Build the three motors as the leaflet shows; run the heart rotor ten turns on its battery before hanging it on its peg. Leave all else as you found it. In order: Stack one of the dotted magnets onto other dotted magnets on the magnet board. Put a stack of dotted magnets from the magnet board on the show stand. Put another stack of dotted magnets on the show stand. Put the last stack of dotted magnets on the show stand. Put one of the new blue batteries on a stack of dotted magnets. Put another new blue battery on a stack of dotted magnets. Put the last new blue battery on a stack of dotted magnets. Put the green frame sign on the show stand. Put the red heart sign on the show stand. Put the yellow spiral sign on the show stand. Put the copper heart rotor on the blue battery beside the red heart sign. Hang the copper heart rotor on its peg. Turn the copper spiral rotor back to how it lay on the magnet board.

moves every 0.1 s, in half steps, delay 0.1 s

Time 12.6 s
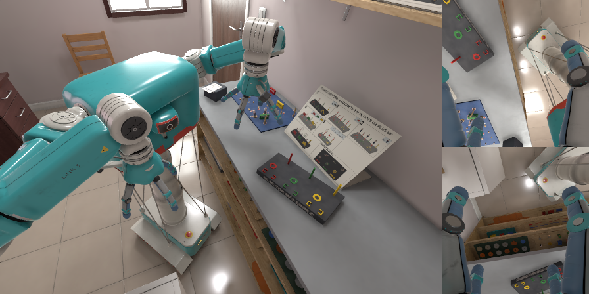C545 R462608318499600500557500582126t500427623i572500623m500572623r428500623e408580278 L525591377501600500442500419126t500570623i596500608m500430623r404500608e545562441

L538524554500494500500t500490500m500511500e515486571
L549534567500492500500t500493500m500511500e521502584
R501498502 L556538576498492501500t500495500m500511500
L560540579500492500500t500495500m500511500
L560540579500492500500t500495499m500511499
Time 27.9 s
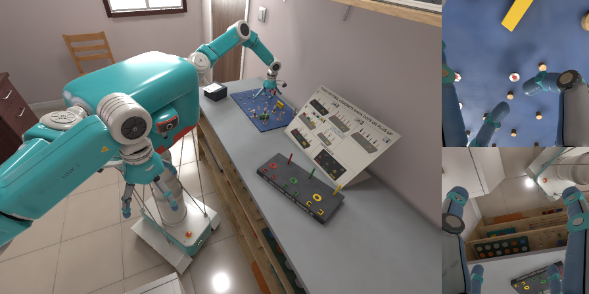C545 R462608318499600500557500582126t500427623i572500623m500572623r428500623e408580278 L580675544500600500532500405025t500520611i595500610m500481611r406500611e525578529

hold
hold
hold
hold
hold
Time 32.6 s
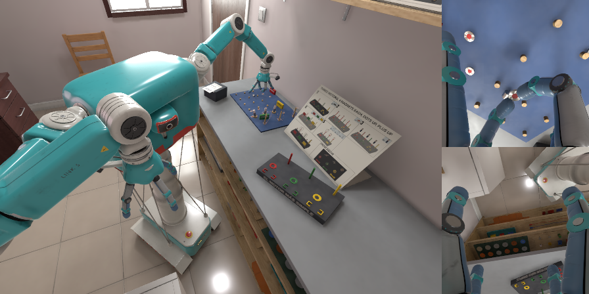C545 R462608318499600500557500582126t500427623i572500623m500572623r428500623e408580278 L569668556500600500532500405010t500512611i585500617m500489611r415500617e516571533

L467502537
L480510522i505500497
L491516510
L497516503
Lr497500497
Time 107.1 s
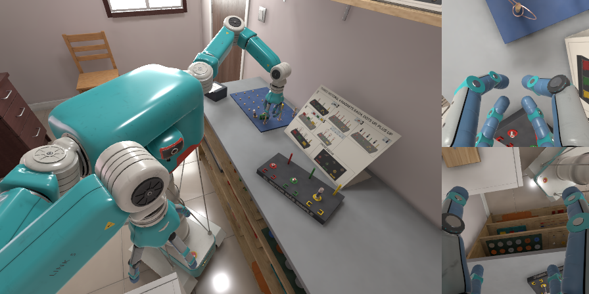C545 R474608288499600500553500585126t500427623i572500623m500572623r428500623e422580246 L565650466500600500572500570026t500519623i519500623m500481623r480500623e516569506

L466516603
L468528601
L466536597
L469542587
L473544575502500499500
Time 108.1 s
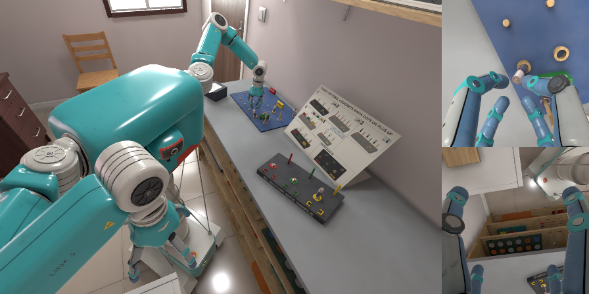C545 R474608288499600500553500585126t500427623i572500623m500572623r428500623e422580246 L552665504500600500572500570026t500519623i519500623m500481623r480500623e496568512

hold
hold
hold
L501500497
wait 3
L498514501
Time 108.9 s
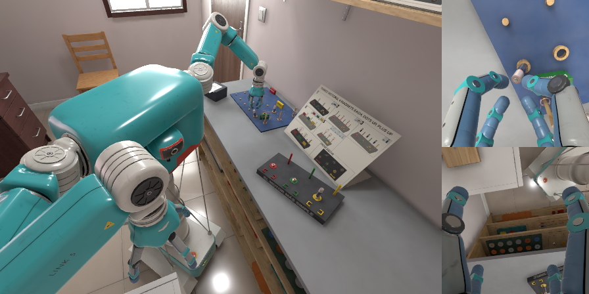C545 R474608288499600500553500585126t500427623i572500623m500572623r428500623e422580246 L552665503500600500572500570026t500519623i519500623m500481623r480500623e496568511

L500530500
L501534502
L501530502
L503522501
L506512500
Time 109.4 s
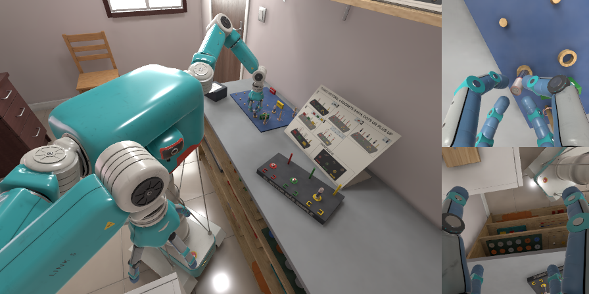C545 R474608288499600500553500585126t500427623i572500623m500572623r428500623e422580246 L553672503500600500572500570026t500519623i519500623m500481623r480500623e502569511

L511504500
L513498500
L511496500
L511498502
hold
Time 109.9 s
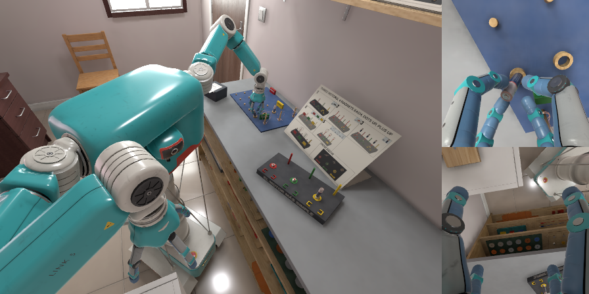C545 R474608288499600500553500585126t500427623i572500623m500572623r428500623e422580246 L555674503500600500571500570026t500519623i519500623m500481623r480500623e505570510

hold
hold
Lt500495500i495500500m500505500r506500500
hold
Lt500495500m500505500
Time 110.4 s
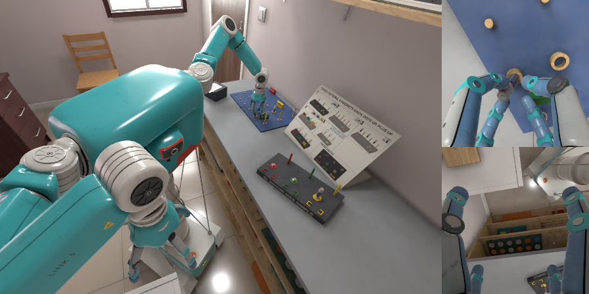C545 R474608288499600500553500585126t500427623i572500623m500572623r428500623e422580246 L556674504500600500571500570022t500517623i518500623m500482623r482500624e506570510

Lt500495500i501500500m500500499r506500500
Lt500495500r506500499
Lt500495500m500500499r506500499
Lt500495500r506500500
Lt500495500r505500500
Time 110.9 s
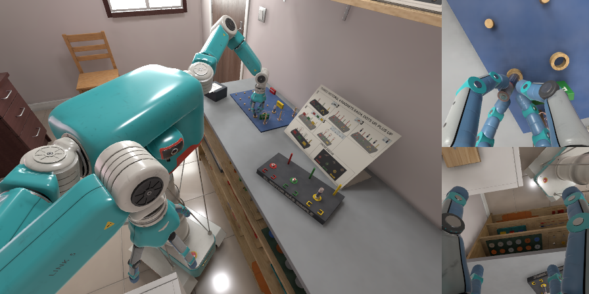C545 R474608288499600500553500585126t500427623i572500623m500572623r428500623e422580246 L556674504500600500571500570014t500510623i519500624m500482623r491500623e506570510

Lt500495500r505500500
Lt500495500r505500500
Lt500497497i494500497m500505498r506500496
Lt500497497m500506498r507500496
Lt500495497i492500498m500508498r508500496
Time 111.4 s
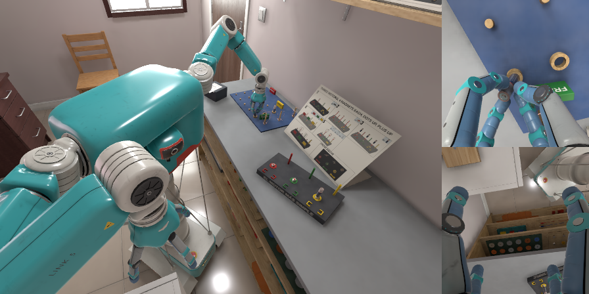C545 R474608288499600500553500585126t500427623i572500623m500572623r428500623e422580246 L556674504500600500571500570011t500507624i518500623m500483623r493500624e506570510

hold
Li493500498m500506498r508500496
Lr507500496
Lt500496497
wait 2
Lt500496498r506500497
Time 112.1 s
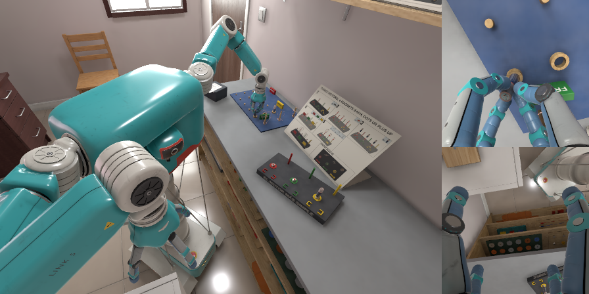C545 R474608288499600500553500585126t500427623i572500623m500572623r428500623e422580246 L556674504500600500571500570009t500507623i517500623m500484623r494500624e506570510

hold
Lt500497498
hold
Lr505500497
hold
hold
Lt500497498
hold
hold
Lr504500497
hold
Lt500498498
hold
hold
Lr504500498
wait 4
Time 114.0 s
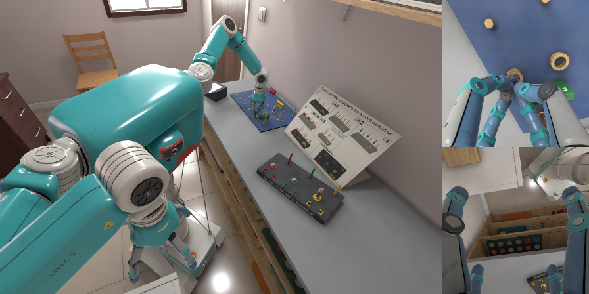C545 R474608288499600500553500585126t500427623i572500623m500572623r428500623e422580246 L556674504500600500571500570010t500508622i517500623m500484623r494500623e506570510

hold
Lr503500498
hold
hold
hold
Lt500499499
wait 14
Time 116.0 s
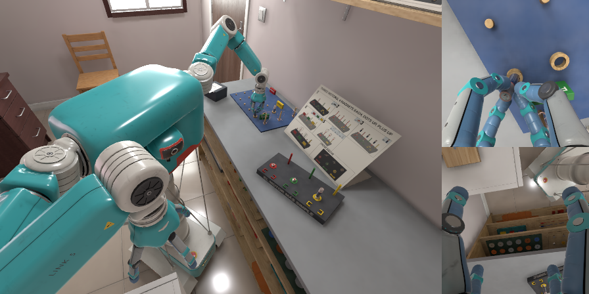C545 R474608288499600500553500585126t500427623i572500623m500572623r428500623e422580246 L556674504500600500571500570011t500508622i517500623m500484623r494500622e506570510

hold
hold
hold
hold
hold
hold
hold
Lr503500499
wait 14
L504498501
L508498499
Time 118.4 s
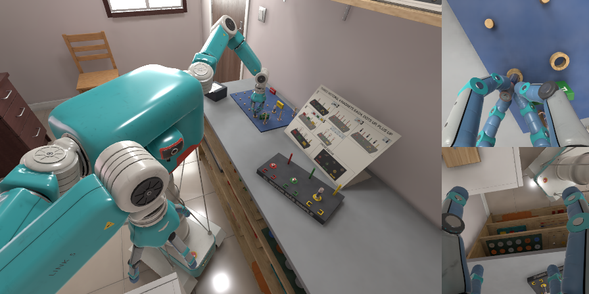C545 R474608288499600500553500585126t500427623i572500623m500572623r428500623e422580246 L556674504500600500571500570011t500508622i517500623m500484623r493500623e506570510

L511498500
L511498500
Lt500503499i495500498m500504498r498500499
Lt500510500i499500499m500500499r489500501
Lt500514501i502500500m500497500r484500502
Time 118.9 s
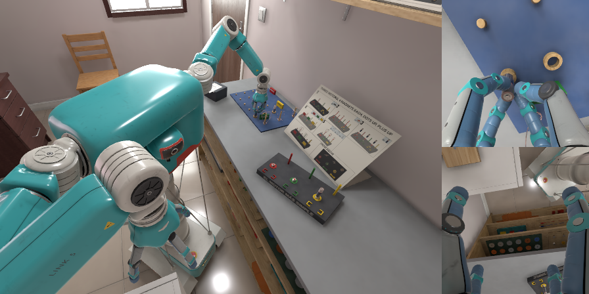C545 R474608288499600500553500585126t500427623i572500623m500572623r428500623e422580246 L559674504500600500571500570011t500509622i517500623m500484623r493500623e508571509

L500498500r486500501
Lt500506501i502500500m500498500
L498498501t500501501r497500500
L494498500t500499500r500500499
L488498502t500498500r501500500
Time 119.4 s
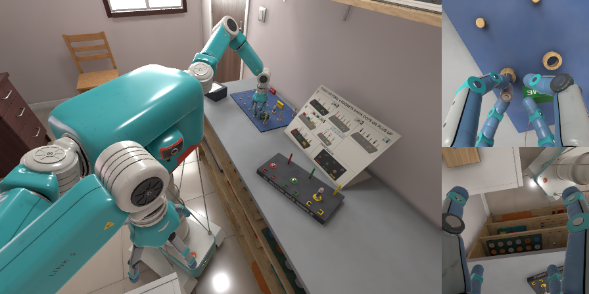C545 R474608288499600500553500585126t500427623i572500623m500572623r428500623e422580246 L559674504500600500571500570028t500522623i519500623m500481623r478500624e508571509

L487496500r502500500
L487496500
Lt500499500
hold
hold
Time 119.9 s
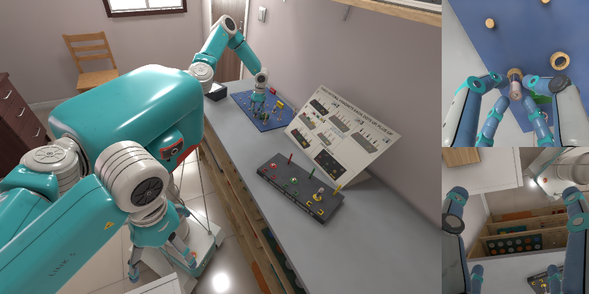C545 R474608288499600500553500585126t500427623i572500623m500572623r428500623e422580246 L556674504500600500571500570025t500519623i519500623m500481623r480500624e506570510

L498498501r501500500
Lt500497501i495500500m500504500r505500500
Lt500496501m500505500r506500500
Lt500495500i495500500m500505500r506500499
Lt500494500i494500500m500506500r506500500
Lt500494500i494500500m500506500r506500500
Lt500495500i494500500m500506500r505500500
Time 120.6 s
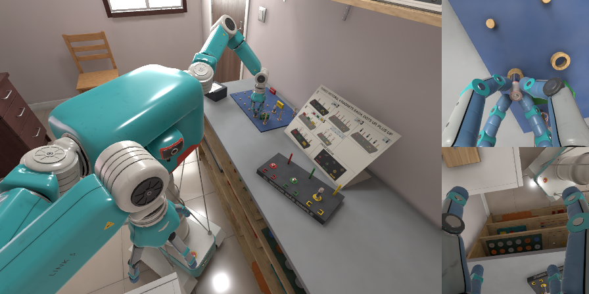C545 R474608288499600500553500585126t500427623i572500623m500572623r428500623e422580246 L556674504500600500571500570015t500514623i514500624m500486623r486500623e506570510

Lt500498499i497500499m500502499r503500499
Lt500495497i492500496m500507496r508500496
Li492500495m500508495r509500495
hold
hold
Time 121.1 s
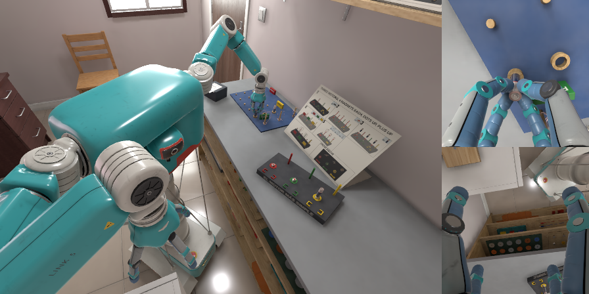C545 R474608288499600500553500585126t500427623i572500623m500572623r428500623e422580246 L556674504500600500571500570010t500512624i512500624m500488623r488500624e506570510

L500484500m500507497r507500496
L501468497
L505454490e473498507
L512444479
L522426465
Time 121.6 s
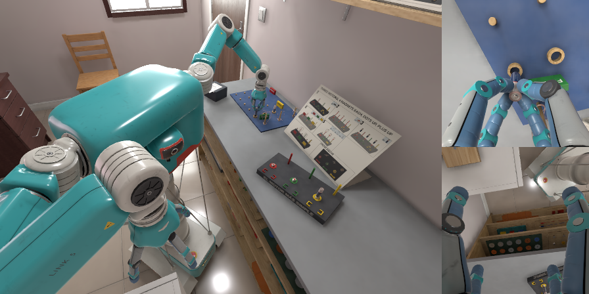C545 R474608288499600500553500585126t500427623i572500623m500572623r428500623e422580246 L556668503500600500571500570010t500512623i512500623m500488623r488500623e502569511

L526410455
L530402451
L530404451e503504501
L531416451e515506499
L530434451
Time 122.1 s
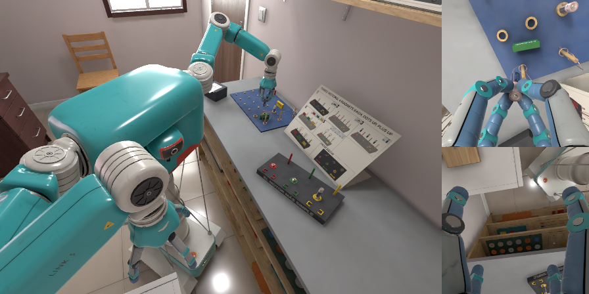C545 R474608288499600500553500585126t500427623i572500623m500572623r428500623e422580246 L564645491500600501572500570010t500512623i512500623m500488623r488500623e499568511

L523460462
L518484472
L516498473
L517510469
L524536460
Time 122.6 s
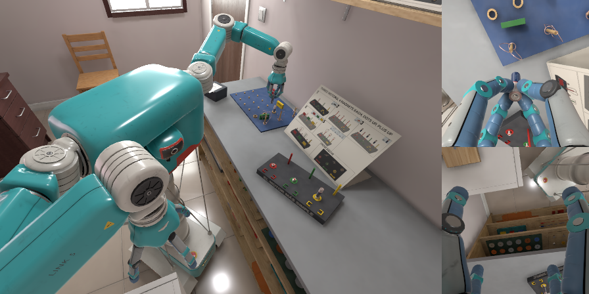C545 R474608288499600500553500585126t500427623i572500623m500572623r428500623e422580246 L570636481500600501572500570010t500512623i512500623m500488623r488500623e506568509

L530562451
L532578446
L532582442497500499500
L529570426
L524544411
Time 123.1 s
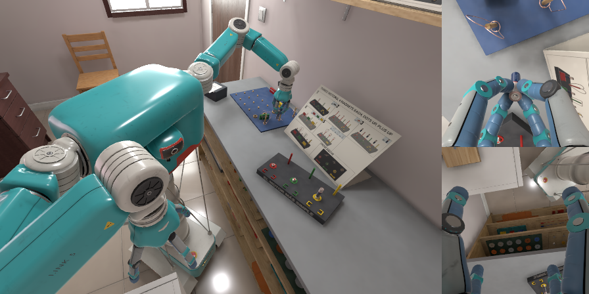C545 R474608288499600500553500585126t500427623i572500623m500572623r428500623e422580246 L578653467499600500572500570010t500512623i512500623m500488623r488500623e523571502

L514504402
L506468398
L500448398
L499446401e539492454
L498456399
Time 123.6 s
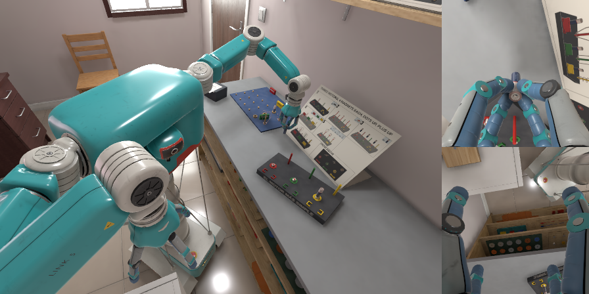C545 R474608288499600500553500585126t500427623i572500623m500572623r428500623e422580246 L582653441500600500572500570010t500512623i512500623m500488623r488500623e538575492

L499468401
L497480418
L498490439
L497494463
L499496473
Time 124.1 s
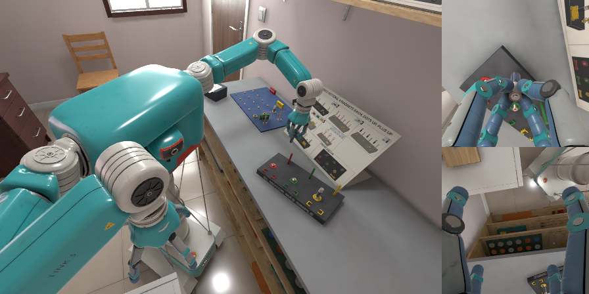C545 R474608288499600500553500585126t500427623i572500623m500572623r428500623e422580246 L582646417500600500572500570010t500512623i512500623m500488623r488500623e548575478

L498500458
L496506436
L497518414
L498528403
L496538404
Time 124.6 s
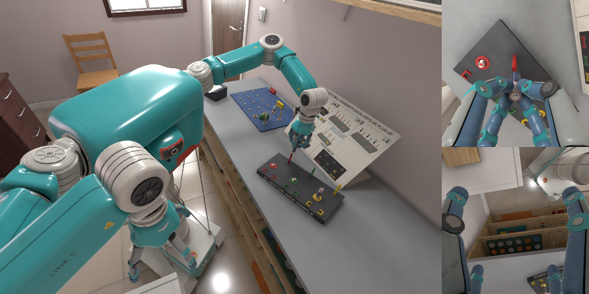C545 R474608288499600500553500585126t500427623i572500623m500572623r428500623e422580246 L582648402500600500572500570010t500512623i512500623m500488623r488500623e554577466

L496542417
L498536439
L497522463
L498510484
hold
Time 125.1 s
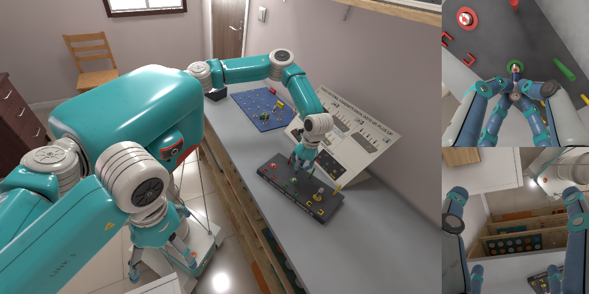C545 R474608288499600500553500585126t500427623i572500623m500572623r428500623e422580246 L582658382500600500572500570010t500512623i512500623m500488623r488500623e560584447

hold
L498496501
L498496501
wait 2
L497496503
hold
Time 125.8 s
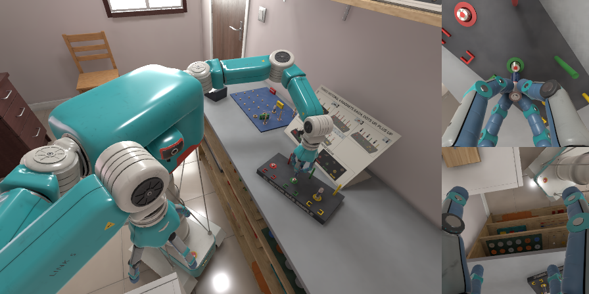C545 R474608288499600500553500585126t500427623i572500623m500572623r428500623e422580246 L582658381500600500572500570010t500512623i512500623m500488623r488500623e560584447

hold
L500496500
hold
L498500501
L498508501
L498514501
L500514500
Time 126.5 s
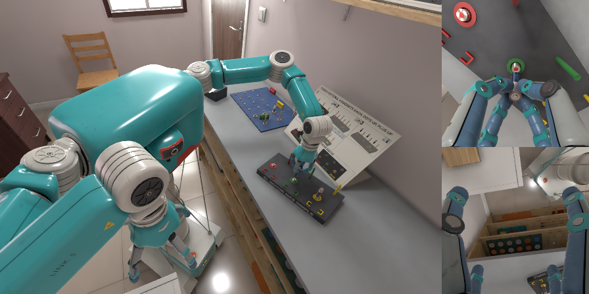C545 R474608288499600500553500585126t500427623i572500623m500572623r428500623e422580246 L582660382500600500572500570010t500512623i512500623m500488623r488500623e560585447

L500514500e501500491
L498514501e501502496
L498510501
L498512501
L498508501
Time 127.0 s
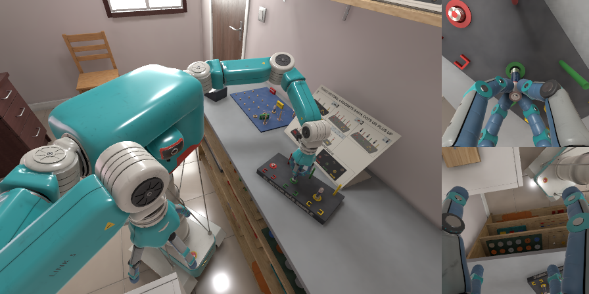C545 R474608288499600500553500585126t500427623i572500623m500572623r428500623e422580246 L582664381500600500572500570010t500512623i512500623m500488623r488500623e560586446

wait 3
Lt500497498i496500498m500504498r504500498
Lt500501500i499500500m500501500r501500500
Lt500502500i502500500m500498500r498500500
Lt500503500i503500500m500497500r497500500
Lt500504500i504500500m500496500r496500500
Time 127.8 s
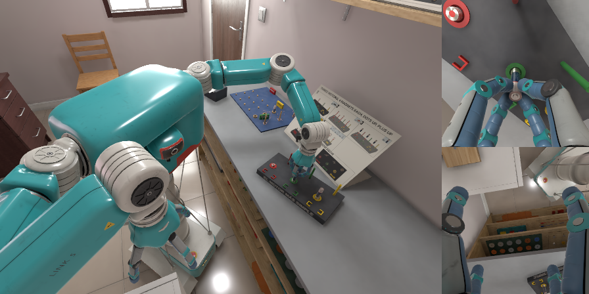C545 R474608288499600500553500585126t500427623i572500623m500572623r428500623e422580246 L582665381500600500572500570013t500513624i513500624m500487624r487500624e561587445

Lt500505500i506500500m500494500r494500500
Lr496500500
Li503500500
hold
hold
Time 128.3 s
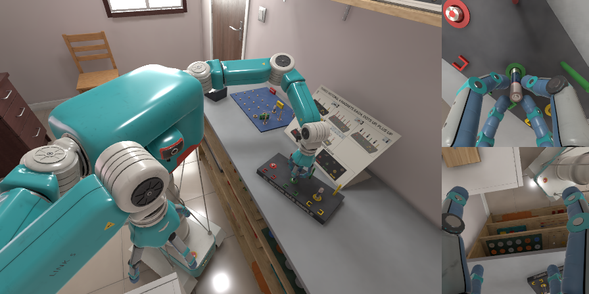C545 R474608288499600500553500585126t500427623i572500623m500572623r428500623e422580246 L582665381500600500572500570024t500519623i519500624m500481624r482500624e561587445

L499486503
L499468504
L498458520t500501500i501500500r499500500
L495460551
L492470579
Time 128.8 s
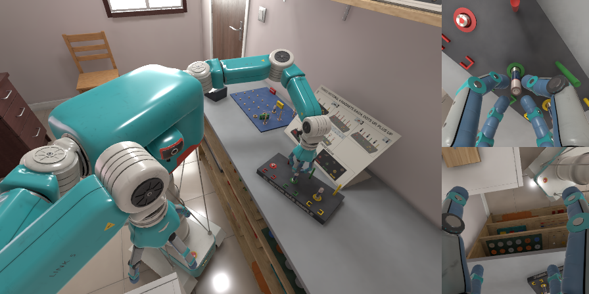C545 R474608288499600500553500585126t500427623i572500623m500572623r428500623e422580246 L582659385500600500572500570025t500519623i519500624m500481624r481500624e560584448

L491486601
L491496611
L491498613
L489498614
L489496612
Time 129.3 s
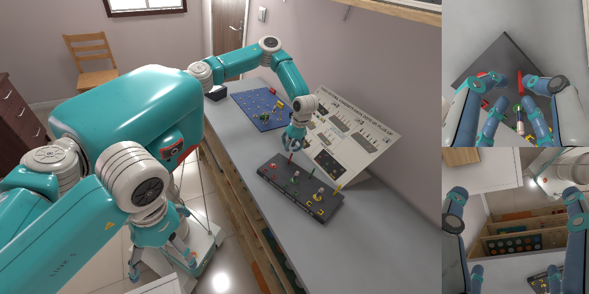C545 R474608288499600500553500585126t500427623i572500623m500572623r428500623e422580246 L579657413500600499572500570026t500520623i520500624m500481624r481500624e552579472

L491496611
L491498613
L491498613
L489498612
L491500607502500499500
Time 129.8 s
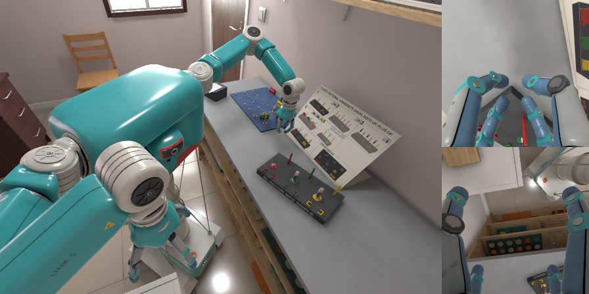C545 R474608288499600500553500585126t500427623i572500623m500572623r428500623e422580246 L577657444500600499572500570026t500520623i520500624m500481624r481500624e536575493

L492506596
L494508574
L500500547
L503492533
L506490530
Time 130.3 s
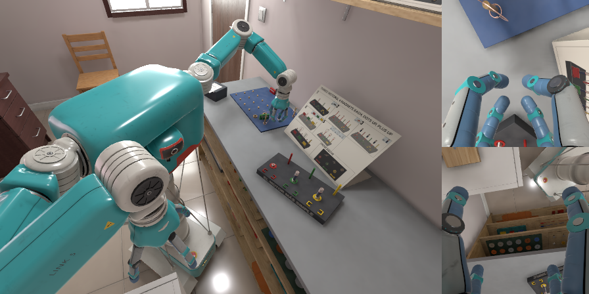C545 R474608288499600500553500585126t500427623i572500623m500572623r428500623e422580246 L575658464500600500572500570026t500520623i520500624m500481624r481500624e524572502

L510490547
L515494573
L521496595
L523496606
L523502608
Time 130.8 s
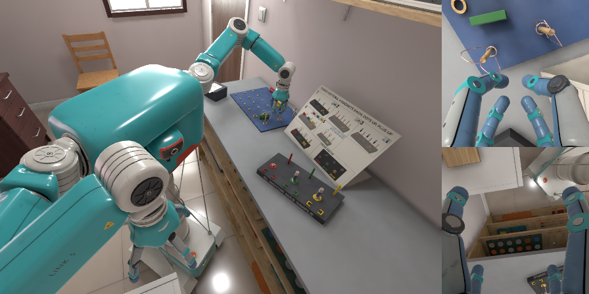C545 R474608288499600500553500585126t500427623i572500623m500572623r428500623e422580246 L579656483500600500572500570026t500520623i520500624m500481624r481500624e519571504

L523508608
L524516604
L521530596
L516532575
L512526551
